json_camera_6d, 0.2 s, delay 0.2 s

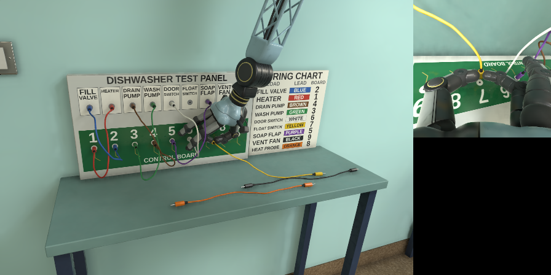R 18 13 976, -43 72 55, -84 -9 -54, 5, tips 0 -17 158, 30 94 177, 0 11 161, -30 105 172. Camera 450, 3 -94 -34
{"arm": {"position": [0.018, 0.013, 0.976], "rotation": [0.338, 0.691, -0.639, -0.838, -0.088, -0.538], "gripper": 0.005, "thumb": [0.000, -0.017, 0.158], "index": [0.030, 0.094, 0.177], "middle": [0.000, 0.011, 0.161], "ring": [-0.030, 0.105, 0.172]}}

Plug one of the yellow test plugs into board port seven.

{"arm": {"position": [0.013, 0.007, 0.987], "rotation": [0.340, 0.683, -0.646, -0.838, -0.092, -0.538], "gripper": 0.000, "thumb": [0.000, -0.006, 0.152], "index": [0.030, 0.094, 0.177], "middle": [0.000, -0.006, 0.151], "ring": [-0.030, 0.097, 0.175]}}
